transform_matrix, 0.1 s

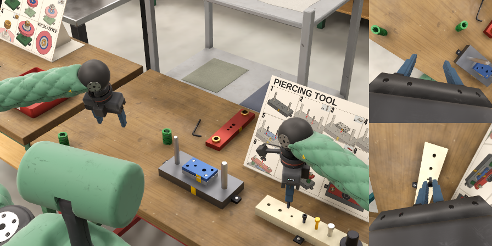R 648 -184 97, 0 0 -100, 94 33 0, 12. L 602 382 183, 29 8 -95, 26 -97 0, 68. Camera -406 -550 1149, 67 45 -59, 52 -85 -4
right matrix: -0.334 0.943 -0.002 0.648 0.943 0.334 0.002 -0.184 0.003 -0.001 -1.000 0.097; gripper: 0.012
left matrix: 0.921 0.259 0.290 0.602 0.246 -0.966 0.082 0.382 0.301 -0.004 -0.954 0.183; gripper: 0.068

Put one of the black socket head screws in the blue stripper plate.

right matrix: -0.629 0.777 -0.003 0.665 0.778 0.629 0.001 -0.145 0.003 -0.002 -1.000 0.114; gripper: 0.000
left matrix: 0.922 0.258 0.289 0.603 0.245 -0.966 0.081 0.382 0.300 -0.003 -0.954 0.182
